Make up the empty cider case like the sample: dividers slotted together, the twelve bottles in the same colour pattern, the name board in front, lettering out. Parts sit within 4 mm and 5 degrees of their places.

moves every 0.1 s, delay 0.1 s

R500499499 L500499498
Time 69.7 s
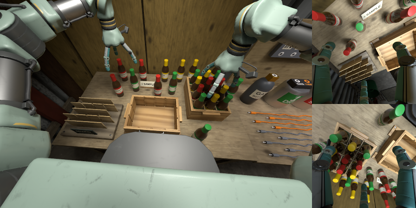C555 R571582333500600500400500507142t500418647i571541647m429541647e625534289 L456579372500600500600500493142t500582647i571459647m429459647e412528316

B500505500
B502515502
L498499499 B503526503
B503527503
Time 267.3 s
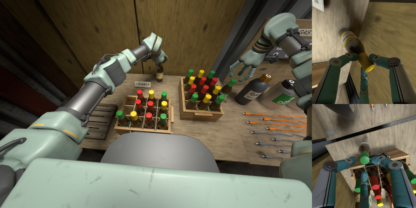C555 R622599366500600500424500435042t500471646i525514647m475515647e619549295 L511611416518582555431471566030t500523647i520488647m480489647e460562325

L499495497t500492498i491506497m508505497
L498482494499500500500t500491498m508505498
L496466490498500500500t500491497i490506497m509506497
L493447484496500501500t500491496i490506496m509508495
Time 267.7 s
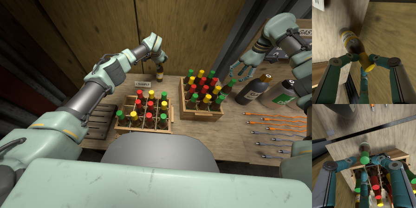C555 R622599366500600500424500435042t500471646i525514647m475515647e619549295 L511611416518582554431472566027t500522646i518490646m482489646e460561325

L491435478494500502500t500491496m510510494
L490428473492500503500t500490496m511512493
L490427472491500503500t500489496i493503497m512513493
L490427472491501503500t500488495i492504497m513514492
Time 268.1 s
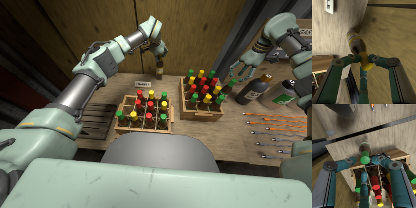C555 R622599365500600500424500435042t500471646i525514647m475515647e620549294 L509594411517585549431474568023t500521646i514492645m483488646e454550326

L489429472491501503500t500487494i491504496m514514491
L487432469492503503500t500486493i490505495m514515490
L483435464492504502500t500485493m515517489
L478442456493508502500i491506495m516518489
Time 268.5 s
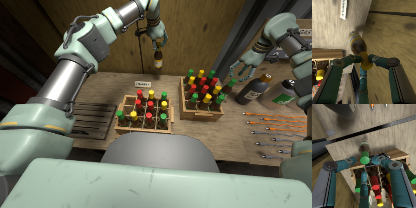C555 R622599365500600500424500435042t500471646i525514647m475515647e619549294 L506572402514590541433479571021t500520646i512492644m483488646e452534325

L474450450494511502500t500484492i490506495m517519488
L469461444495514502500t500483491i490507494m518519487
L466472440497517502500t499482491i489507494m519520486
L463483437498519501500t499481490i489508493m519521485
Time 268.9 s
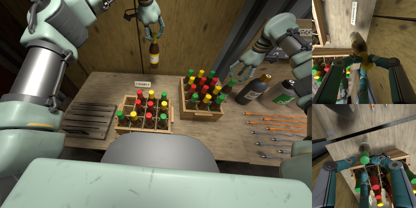C555 R622599365500600500424500435042t500471646i525514647m475515647e620549294 L499556388515593533441482579020t500520646i512493644m483489646e440523323

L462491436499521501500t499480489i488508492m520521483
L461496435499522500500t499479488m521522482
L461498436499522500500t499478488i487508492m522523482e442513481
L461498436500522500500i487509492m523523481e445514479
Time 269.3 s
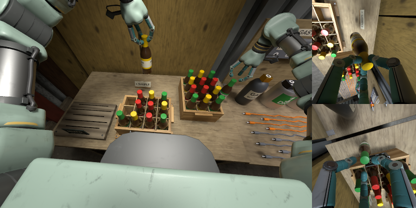C555 R622599366500600500424500435042t500471646i525514647m475515647e620549295 L488552369521594528459483590020t500520646i511493644m483489646e419522317

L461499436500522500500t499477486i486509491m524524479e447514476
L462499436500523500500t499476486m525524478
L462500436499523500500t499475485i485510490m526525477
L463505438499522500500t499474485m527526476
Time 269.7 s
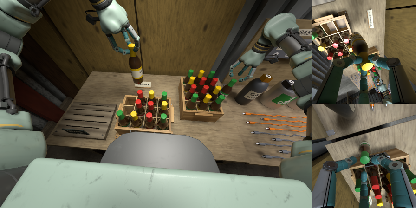C555 R622599366500600500424500435042t500471646i525514647m475515647e620549295 L476552349527594522482482597020t500520645i511493644m483489646e402526310

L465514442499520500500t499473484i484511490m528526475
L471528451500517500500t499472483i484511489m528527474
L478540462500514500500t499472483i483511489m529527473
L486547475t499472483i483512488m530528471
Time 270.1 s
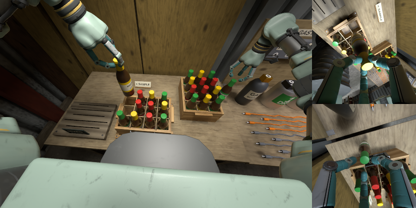C555 R622599366500600500424500435042t500471646i525514647m475515647e620549295 L466556330530594515504483598019t500520645i511493644m483489646e388530300

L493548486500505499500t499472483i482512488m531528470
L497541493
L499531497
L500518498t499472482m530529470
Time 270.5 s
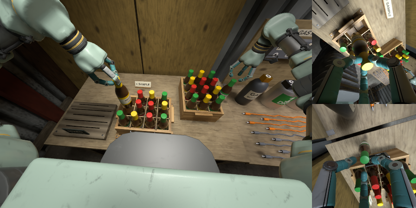C555 R622599366500600500424500435042t500471646i525514647m475515647e620549295 L462572324532594513512483598019t500520645i511493644m483489646e381540295

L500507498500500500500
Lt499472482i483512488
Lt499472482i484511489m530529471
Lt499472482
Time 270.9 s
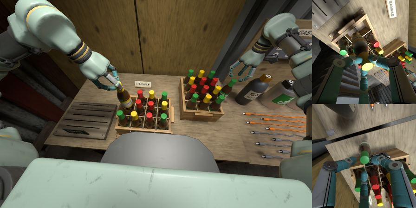C555 R622599366500600500424500435042t500471646i525514647m475515647e620549295 L462577324532594512512483598019t500520645i511493644m482490646e380543295

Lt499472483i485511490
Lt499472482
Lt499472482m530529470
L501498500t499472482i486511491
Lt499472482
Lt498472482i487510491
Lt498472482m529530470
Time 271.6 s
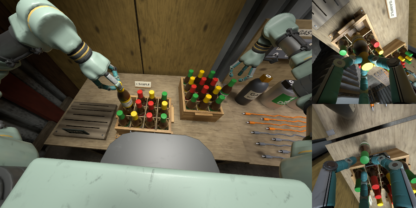C555 R622599366500600500424500435042t500471646i525514647m475515647e620549295 L462577324532594512512483598019t500520645i511493644m483490646e380543295

Lt498472482i487510492
Lt498472482i488510492
Lt498471482
L499499498500500500500t498471482i489510493
L498501498499500501500t498471482
L497504498497500502500t498471482
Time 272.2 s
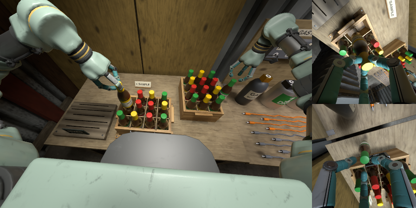C555 R622599366500600500424500435042t500471646i525514647m475515647e620549295 L462577324532594512512483598019t500520645i511493644m482490646e381543295

L497505498497500502500t498471482
L497504498497500502500t498471482
L498503498t498471482i490509494
L499501499499500501500t498471482
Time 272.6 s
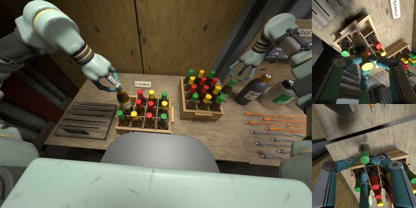C555 R622599366500600500424500435042t500471646i525514647m475515647e620549295 L461579324530595509512487598019t500520645i511493644m482490646e381544295

Lt498471482m530529470
Lt498471482
Lt498471482i491510494
Lt498471482
L499497498t498471482
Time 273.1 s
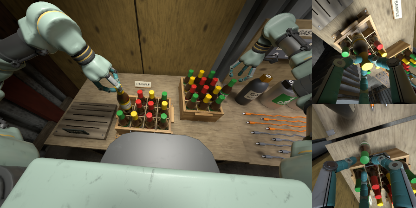C555 R622599366500600500424500435042t500471646i525514647m475515647e620549295 L461580324529595508512488599019t500520645i511493645m483490646e381544296

Lt498471482i491509494
Lt498471482
Lt498471482
Lt498471482m530529469
R499505498 L500498499500500500500t498471482
R499516497 L501499499499500501500t498471481
R499525497 L501502499t498471482
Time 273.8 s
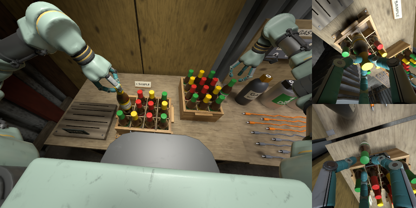C555 R622599366500600500424500435042t500471646i525514647m475515647e620549295 L461580324529595508512488599019t500520645i511493645m483490645e381544295

R500529497 L501504499t498471482
R500523498 L500508499t498471482
L500510498t498471482
R499504498500500501500 L499515498t498471482
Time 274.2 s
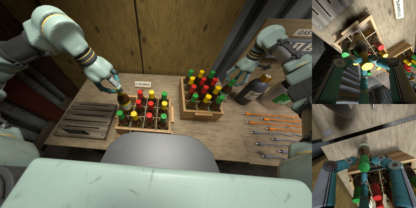C555 R622608365500600500424500435042t500471646i525514647m475515647e620554294 L461582324528596507512489599019t500520645i511493645m483490645e381545296

L499519498t498471482
L499525499t498471482i492509495
L500531499t498471482
L500534499t498471482
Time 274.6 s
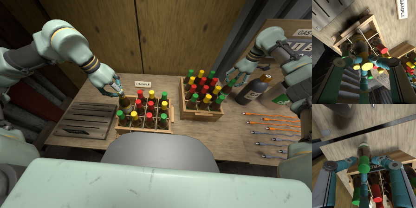C555 R622609365500600500424500435042t500471646i525514647m475515647e620555294 L461590324528596507512489599019t500520645i511493645m483490645e381548296

L500536498t498471482
L499533498t498471482
L499528498t498471482
L499520498t498471482
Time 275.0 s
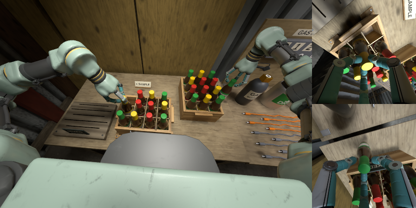C555 R622609365500600500424500435042t500471646i525514647m475515647e620555294 L461601324528596507512489599019t500520645i512493645m483490645e380554294

L500512499t498471482
L500506499t498471482
L500503499t498471482
Lt498471482
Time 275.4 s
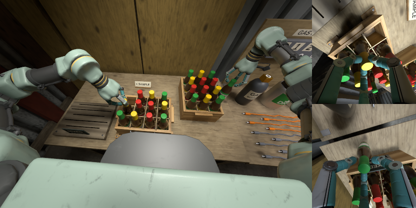C555 R622609365500600500424500435042t500471646i525514647m475515647e620555294 L461606324528596507512489599019t500520645i512493645m483490645e380558294

Lt498471482
Lt498471482
Lt498471482
Lt498471482
Lt498471482
Lt498471482
L498495499t498471482i492509495
L497493499t498471482
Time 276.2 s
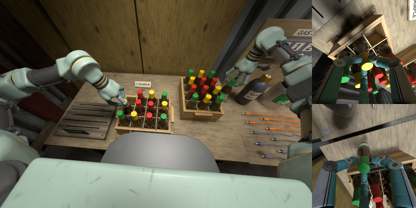C555 R622609365500600500424500435042t500471646i525514647m475515647e620555295 L461607324528596507512489599019t500520645i512493645m483490645e380558293

Lt498471482
L498495499t498471482
L499498499t498471481
L500500499t498471481
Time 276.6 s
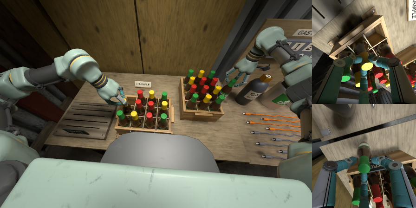C555 R622609365500600500424500435042t500471646i525514647m475515647e620555294 L461606324528596507512489599020t500520645i512493645m483490645e379557293

L500501499t498471481
L500501499t498471481
Lt498471481
Lt498471481
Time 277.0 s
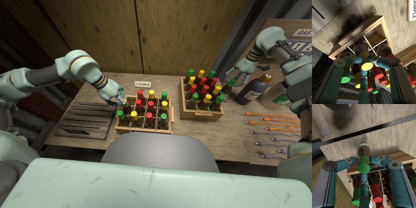C555 R622609365500600500424500435042t500471646i525514647m475515647e620555294 L461607324528596507512489599019t500520645i512493645m483490645e379558293

Lt498471481
Lt498471481
Lt498471481i493509495
Ri499500500m501500500 Lt498472483i493508496m530528470
Rt500509500i492495500m508495500 L500502499t499486493i497504498m517513489
Rt500503499i495497498m505497498 L500507499t500501500i500499500m500500501
Rt500513495i482490492m517490492 L500506498t500502500i501499500m498500500
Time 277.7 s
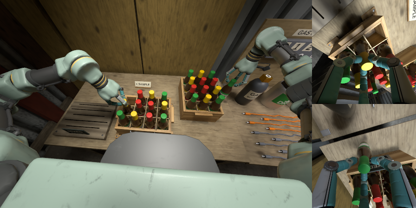C555 R622609365500600500424500435034t500475646i522512647m478513647e620555295 L461607324528596508512489599020t500520645i512493645m483489645e379558293

Rt500504500i496498500m504498500 L499500498t500502500i503498500m497499500
Rt500501502i502501502m496502502 L497489498t500502499i504498500m497499499
Rt500503499i493497497m507496497 L494477497t500509500i513493501m493496500
Rt500515492i478488486m522487487 L492469496t500512501i513493502m491496501
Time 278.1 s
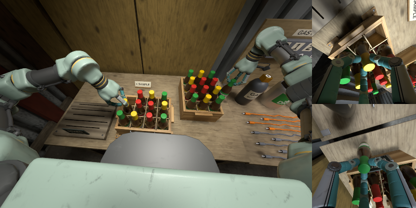C555 R622609365500600500424500435026t500479646i518510646m481511646e620555295 L460607324528596507512489599028t500524645i515491645m479487646e379558293

Rt500522486i470483477m530483478 L491465496t500512501i511494501
Rt500515492i478488486m522488487 L488465495499499501500t500503501i506496501
Ri479489487m521489487 L485465494498496502500m499499500
Ri478488486 L481472493497491503500t500497500i502499500
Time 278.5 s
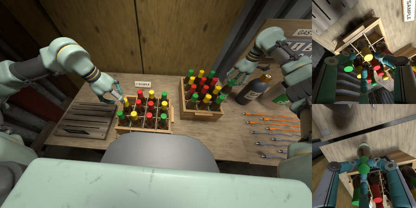C555 R622609365499600500424499435020t500481644i515508644m484509644e620555295 L457596323528596507512489599050t500535646i527484646m471484647e378553291

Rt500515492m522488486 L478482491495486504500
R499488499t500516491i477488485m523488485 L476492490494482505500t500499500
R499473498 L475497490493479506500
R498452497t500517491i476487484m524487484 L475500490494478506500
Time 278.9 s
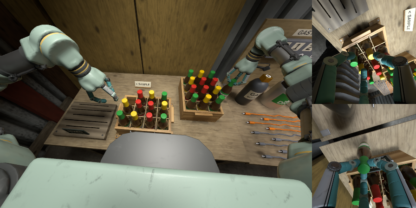C555 R622608365499600500424499435020t500481644i515508644m484509644e620555295 L450591321522597506497494600050t500533646i528484646m472483647e375549288

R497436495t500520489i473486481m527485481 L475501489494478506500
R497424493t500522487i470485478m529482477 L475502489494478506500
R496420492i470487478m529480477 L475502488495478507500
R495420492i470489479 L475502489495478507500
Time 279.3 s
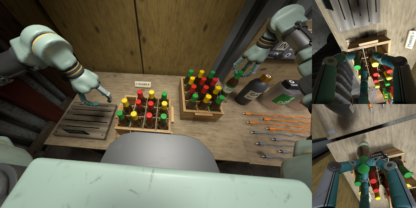C555 R621590364499600500424500435019t500482644i515504643m485512644e620546295 L442591318515599504473500596050t500533646i528484646m472483647e372548284

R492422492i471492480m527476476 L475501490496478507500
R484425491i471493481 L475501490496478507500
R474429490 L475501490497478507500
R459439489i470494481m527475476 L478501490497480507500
